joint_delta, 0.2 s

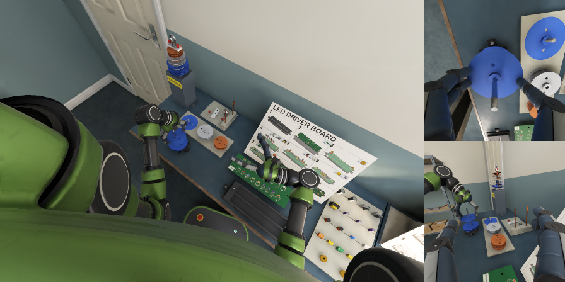R joints 4 -16 110 91 -102 4, 418 -12 221, 53 85 0, 85 -53 0, 126, tips 0 -75 146, 12 74 147, -12 74 147. L joints 26 -7 121 32 -90 129, 426 328 107, 0 1 -100, 85 -52 -1, 78, tips 0 47 145, 12 -48 146, -12 -48 146. Torso joints 662. Camera 92 22 848, 43 15 -89, 33 -94 0

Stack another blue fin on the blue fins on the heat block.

R500500499500500500500t500500500i500500500m500500500 L500484456501553467485t500491500i500507500m500507500
